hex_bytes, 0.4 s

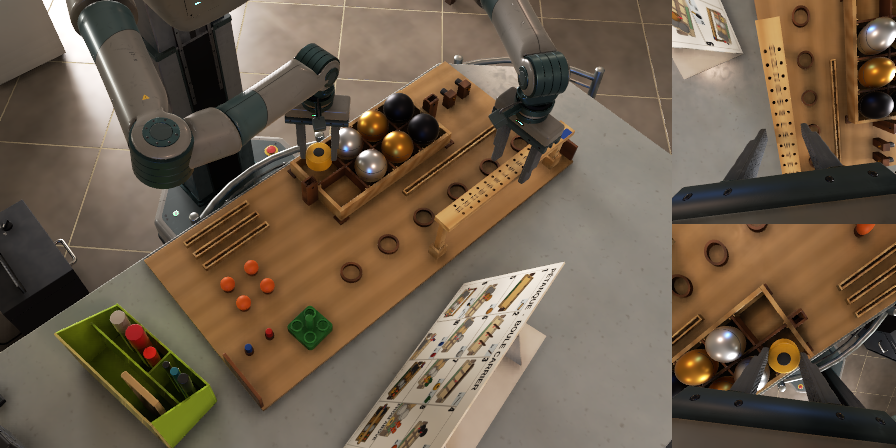R -40 1189 919, -1 100 0, -100 -1 8, 56. L 353 1118 831, 0 100 0, -64 0 77, 62. Base. Camera 2181, 0 85 53, 100 0 0

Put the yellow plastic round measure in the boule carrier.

80480093781B819800A49800800800800800800838800800800
